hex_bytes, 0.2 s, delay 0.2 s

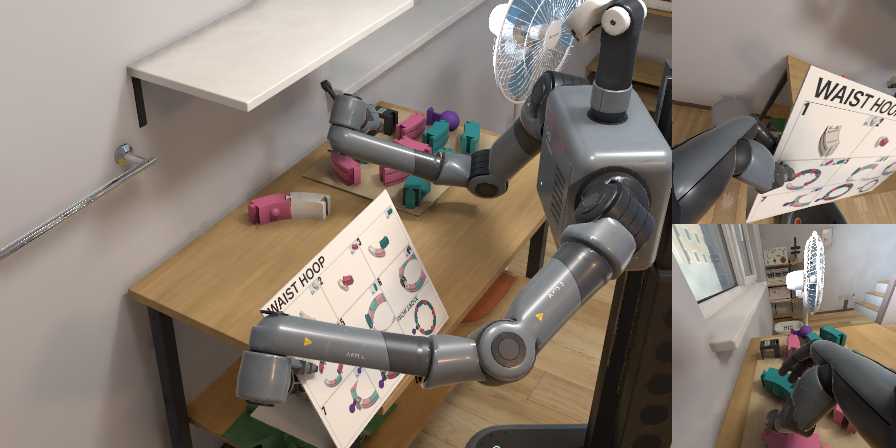R 14 1074 1977, -38 75 54, 82 1 57, 50, tips 17 13 123, 27 80 125, 6 80 124, -16 80 121. L -71 1056 1109, 67 50 55, 74 -51 -44, 0, tips 17 -39 124, 24 -52 125, 6 -53 124, -13 -53 121. Camera 1205, -1 57 82, 100 2 0

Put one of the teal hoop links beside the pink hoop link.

82A91E8756E088290579D800800800800800800800800800800800800800800800800800800FFF800800800800800800800800800800800800
